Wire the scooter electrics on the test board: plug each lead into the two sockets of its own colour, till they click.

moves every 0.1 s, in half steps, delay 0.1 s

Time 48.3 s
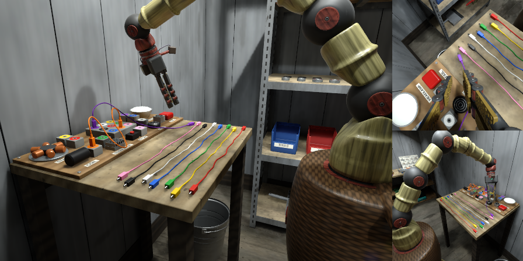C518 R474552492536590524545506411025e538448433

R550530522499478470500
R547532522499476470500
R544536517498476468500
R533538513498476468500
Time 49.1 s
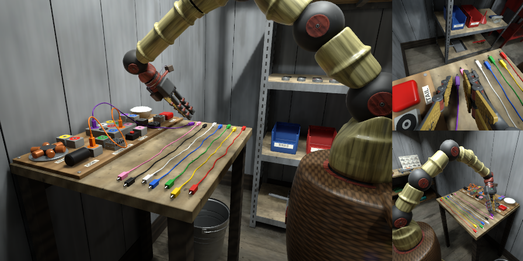C518 R488565498560570537568480429025e528459436

hold
hold
R503496500
R503498500500500500492
R504506499500502500500
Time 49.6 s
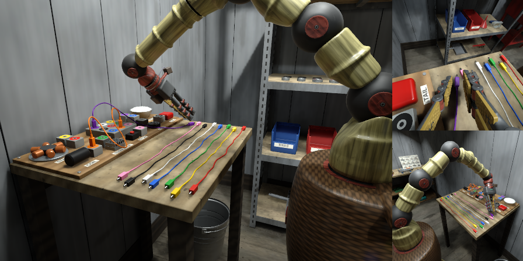C518 R488566498561569539569477431025e527460435

R506516498
R507522499
R506520501500502500492
R503516500
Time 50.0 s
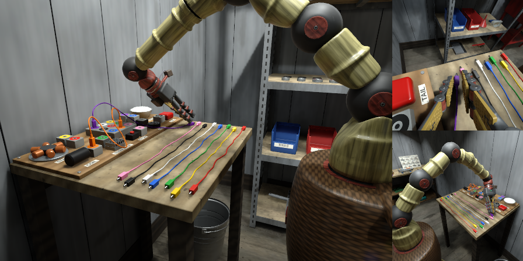C518 R489569498562569538568477430017e526462436

R502512499
hold
R503498500
R503498500500498503486
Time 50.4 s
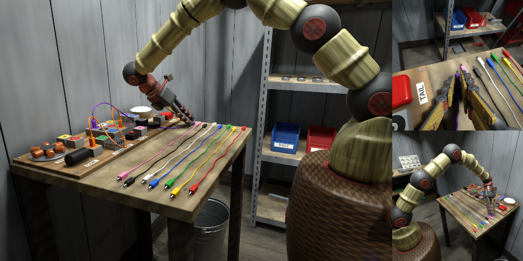C518 R489572498562568538567477430014e525463437

hold
R501498502500500500500
hold
hold
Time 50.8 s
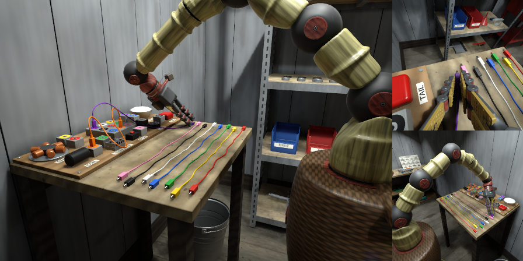C518 R489572498562569538568478430012e525463436

hold
hold
hold
R500486503496502508500
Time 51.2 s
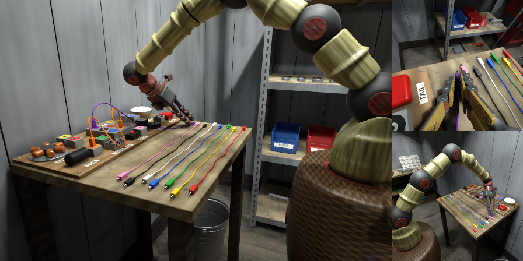C518 R489572498562569538568477430011e525463437

R496468505492506516500
R489440511490510526500
R478422517486512531500
R461418525484512535500
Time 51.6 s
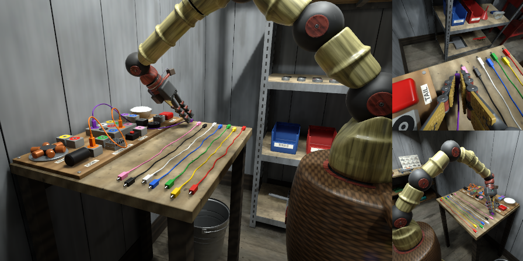C518 R487566499556576533567481428011e530458437

R452428532483514534500
R444436539485514532500
R441442541485512532500
R439448542486512534500
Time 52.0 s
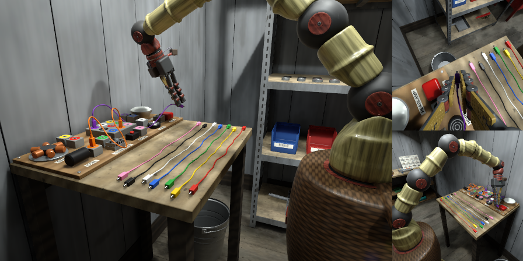C518 R477552505539590519564488424011e536453442

R438452541484512535500
R434460542484512535500
R432466543486514534500
R429474542486514534500
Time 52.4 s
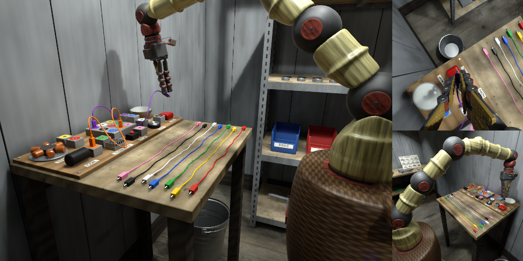C518 R464542514518598506559494419011e537457450

R428476541484514535500
R428478541484512535500
R427480539485512537500
R426482525487514535500
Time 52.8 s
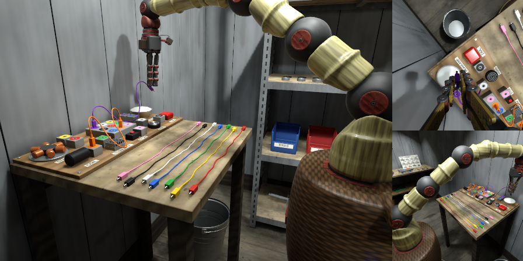C518 R449537523494600494552498414011e534467460

R425482505484514535500
R437488465484514535500
R454502434484512535500
R472516415486514534500
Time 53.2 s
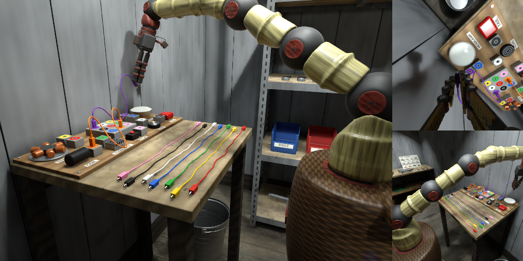C518 R433535525470594485544500410011e534473465

R483536419486514534500
R490568442483514534500
R498588468483512534500
R503588488485510527500
